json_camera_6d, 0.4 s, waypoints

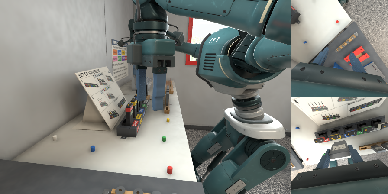R -43 -125 781, -1 97 26, 13 -26 96, 55. L 7 5 347, -2 97 25, 44 23 -87, 67. Base. Camera 346, 2 -97 -26
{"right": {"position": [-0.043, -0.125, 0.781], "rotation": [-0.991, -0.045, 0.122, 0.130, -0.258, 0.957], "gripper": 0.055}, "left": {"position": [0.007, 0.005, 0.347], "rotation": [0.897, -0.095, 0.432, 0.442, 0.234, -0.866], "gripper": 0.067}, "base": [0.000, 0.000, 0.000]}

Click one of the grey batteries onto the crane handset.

{"right": {"position": [-0.108, -0.065, 0.717], "rotation": [-0.991, -0.054, 0.120, 0.130, -0.254, 0.958], "gripper": 0.045}, "left": {"position": [0.007, 0.005, 0.347], "rotation": [0.897, -0.096, 0.432, 0.442, 0.235, -0.866], "gripper": 0.067}, "base": [0.000, 0.000, 0.000]}
